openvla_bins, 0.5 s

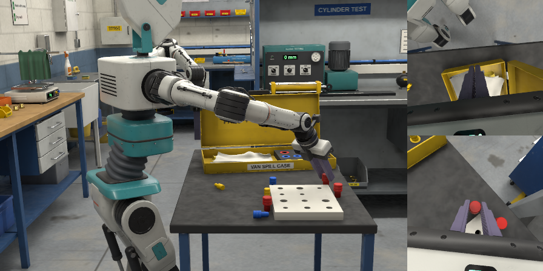R 422 139 1700, 47 70 54, 64 15 -75, 27. L -25 4 2017, 3 98 22, 1 -22 98, 3. Base. Camera 576, -3 -97 -22

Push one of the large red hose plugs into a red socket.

132 73 161 128 128 128 0 128 128 128 128 128 128 13 128 128 128
